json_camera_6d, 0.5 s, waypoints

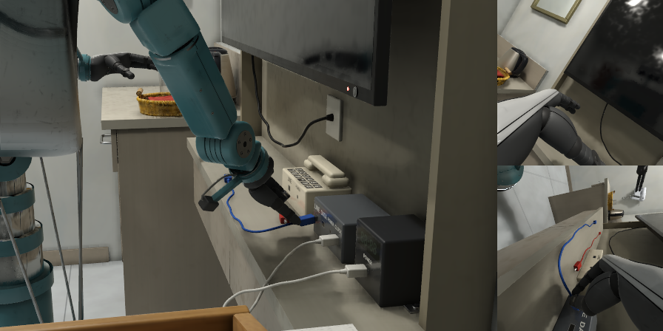R 74 86 1135, 67 70 25, -11 -24 96, 0, tips 15 36 124, 18 50 124, 7 45 63. L -244 -227 1588, 85 30 -42, -51 32 -80, 96, tips 15 12 123, 21 -106 124, 4 -106 125. Base. Camera 405, 0 -97 -25
{"right": {"position": [0.074, 0.086, 1.135], "rotation": [-0.731, 0.678, 0.080, -0.115, -0.237, 0.965], "gripper": 0.000, "thumb": [0.015, 0.036, 0.124], "index": [0.018, 0.050, 0.124], "middle": [0.007, 0.045, 0.063]}, "left": {"position": [-0.244, -0.227, 1.588], "rotation": [0.102, -0.897, -0.430, -0.511, 0.323, -0.797], "gripper": 0.096, "thumb": [0.015, 0.012, 0.123], "index": [0.021, -0.106, 0.124], "middle": [0.004, -0.106, 0.125]}, "base": [0.000, 0.000, 0.000]}

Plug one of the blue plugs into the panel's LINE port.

{"right": {"position": [0.074, 0.085, 1.134], "rotation": [-0.729, 0.680, 0.080, -0.115, -0.237, 0.965], "gripper": 0.000, "thumb": [0.017, 0.057, 0.116], "index": [0.020, 0.033, 0.115], "middle": [0.007, 0.045, 0.063]}, "left": {"position": [-0.243, -0.227, 1.588], "rotation": [0.104, -0.897, -0.430, -0.511, 0.323, -0.797], "gripper": 0.096, "thumb": [0.015, 0.012, 0.123], "index": [0.021, -0.106, 0.124], "middle": [0.004, -0.106, 0.125]}, "base": [0.000, 0.000, 0.000]}
